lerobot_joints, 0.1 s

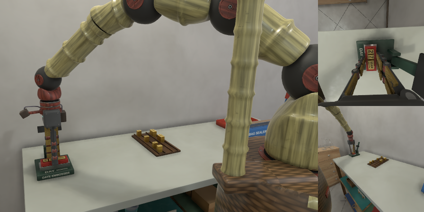R joints -58 53 21 55 0 51 129, 432 647 857, -1 0 -100, 95 32 -1, 35. Torso joints 283. Camera -480 420 1281, 96 -15 -25, -14 -99 3
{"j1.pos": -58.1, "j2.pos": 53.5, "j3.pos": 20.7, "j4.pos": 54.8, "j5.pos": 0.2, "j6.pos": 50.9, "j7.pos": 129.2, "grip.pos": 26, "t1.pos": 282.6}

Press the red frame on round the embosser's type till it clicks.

{"j1.pos": -58.1, "j2.pos": 53.4, "j3.pos": 20.6, "j4.pos": 54.8, "j5.pos": 0.3, "j6.pos": 51.0, "j7.pos": 129.1, "grip.pos": 36, "t1.pos": 282.7}
